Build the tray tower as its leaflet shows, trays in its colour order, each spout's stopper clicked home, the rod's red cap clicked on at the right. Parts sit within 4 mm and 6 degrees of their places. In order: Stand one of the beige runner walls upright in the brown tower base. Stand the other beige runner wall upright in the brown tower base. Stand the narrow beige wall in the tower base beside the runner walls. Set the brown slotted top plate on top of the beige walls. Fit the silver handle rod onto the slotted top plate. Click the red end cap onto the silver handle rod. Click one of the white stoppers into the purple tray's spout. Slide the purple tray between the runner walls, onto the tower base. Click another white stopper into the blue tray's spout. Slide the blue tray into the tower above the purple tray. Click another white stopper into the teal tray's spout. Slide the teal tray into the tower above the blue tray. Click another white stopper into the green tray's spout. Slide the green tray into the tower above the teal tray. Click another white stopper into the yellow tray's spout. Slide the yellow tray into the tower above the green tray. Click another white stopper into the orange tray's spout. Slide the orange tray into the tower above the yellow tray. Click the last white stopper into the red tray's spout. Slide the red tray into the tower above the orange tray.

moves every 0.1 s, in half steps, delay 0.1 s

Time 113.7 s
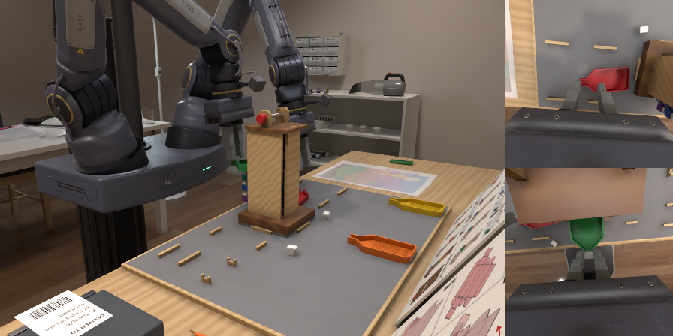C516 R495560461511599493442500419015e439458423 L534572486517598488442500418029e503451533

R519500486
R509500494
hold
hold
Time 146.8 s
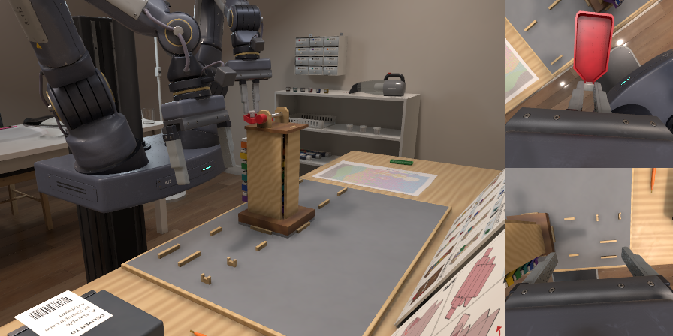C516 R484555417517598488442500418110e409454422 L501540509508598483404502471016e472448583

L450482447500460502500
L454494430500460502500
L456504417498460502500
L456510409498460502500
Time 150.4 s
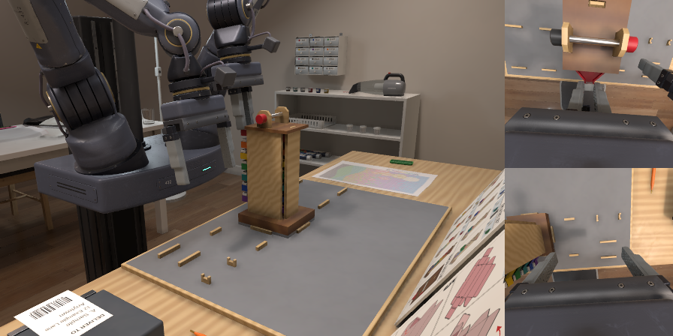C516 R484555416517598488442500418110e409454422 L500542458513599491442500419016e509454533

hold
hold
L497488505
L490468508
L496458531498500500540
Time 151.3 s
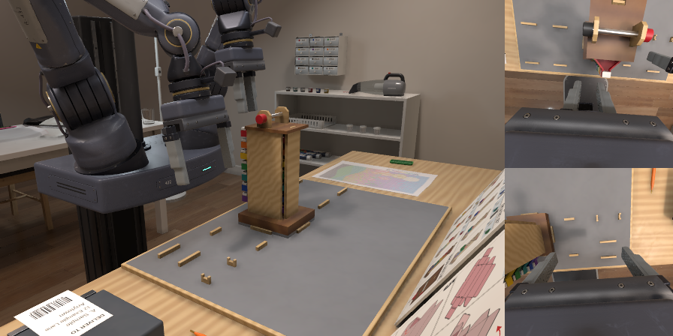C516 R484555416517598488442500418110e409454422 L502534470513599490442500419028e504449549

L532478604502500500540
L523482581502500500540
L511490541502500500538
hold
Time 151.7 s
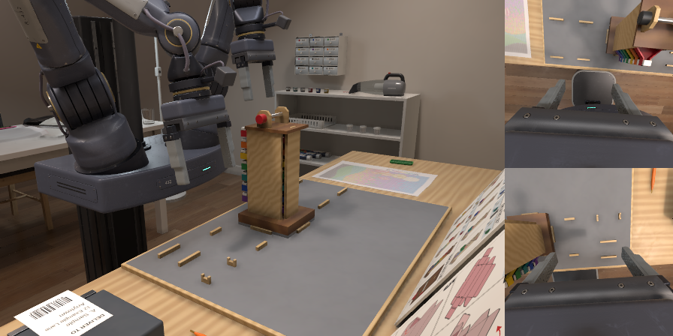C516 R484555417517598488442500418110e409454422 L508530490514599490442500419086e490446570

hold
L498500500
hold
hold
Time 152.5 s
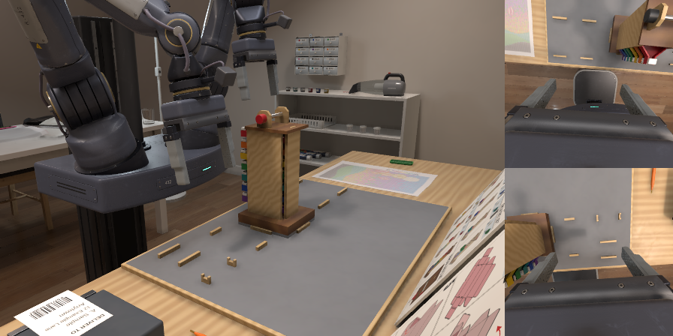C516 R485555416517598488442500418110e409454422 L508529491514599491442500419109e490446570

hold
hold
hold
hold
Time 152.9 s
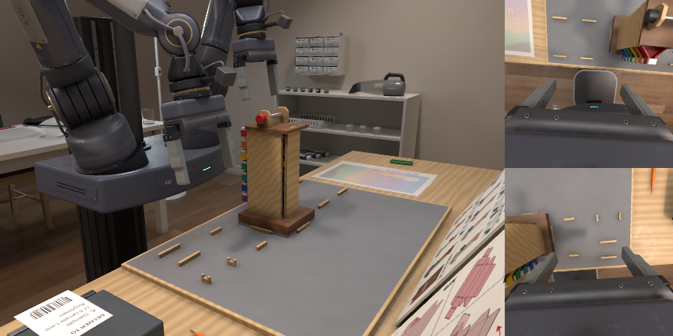C516 R485555416517598488442500418110e409454422 L508529491514599491442500419109e489446570

done
